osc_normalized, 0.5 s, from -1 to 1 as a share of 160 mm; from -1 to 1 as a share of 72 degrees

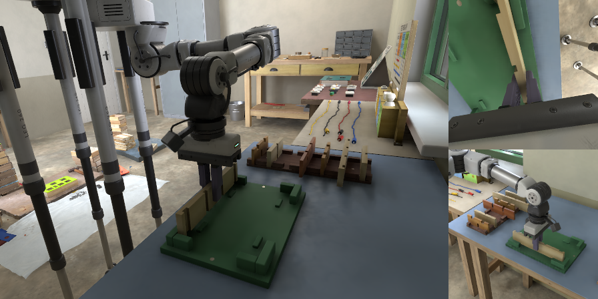R 460 -441 49, 0 0 -100, -92 39 0, 11. Base. Camera 520 -923 320, -6 94 -35, 100 5 -4

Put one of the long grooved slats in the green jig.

[-0.004, 0.003, -0.073, 0.000, 0.000, 0.000, 1.00, 0.000, 0.000, 0.000]
